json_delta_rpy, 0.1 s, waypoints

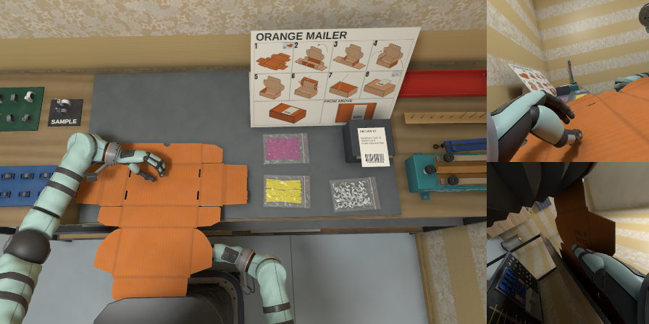R 314 -103 780, 40 56 -72, 21 71 67, 25, tips 47 87 63, 23 120 81, 4 130 85. L 501 33 850, -50 -56 -66, -32 83 -45, 20, tips 13 -23 105, 18 -55 105, 4 -56 105. Base. Camera 256 -208 1808, 28 0 -96, -2 -100 0

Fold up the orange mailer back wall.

{"right": {"position": {"x": 0.6, "y": -0.8, "z": 0.4}, "rotation": {"roll": -0.2, "pitch": -0.3, "yaw": 0.0}, "thumb": {"thumb_x": 0.0, "thumb_y": 0.3, "thumb_z": 0.2}, "index": {"index_x": 0.1, "index_y": 0.0, "index_z": 0.0}, "middle": {"middle_x": 0.0, "middle_y": -1.0, "middle_z": 0.5}}, "left": {"position": {"x": -5.5, "y": -0.3, "z": -10.4}, "rotation": {"roll": 1.3, "pitch": -1.7, "yaw": -0.7}, "thumb": {"thumb_x": 0.2, "thumb_y": -0.1, "thumb_z": 0.6}, "index": {"index_x": 0.0, "index_y": -0.2, "index_z": 0.0}, "middle": {"middle_x": 0.1, "middle_y": 0.1, "middle_z": -0.6}}, "base": {"forward": 0.3, "left": 0.8, "turn_left": 0.0}}
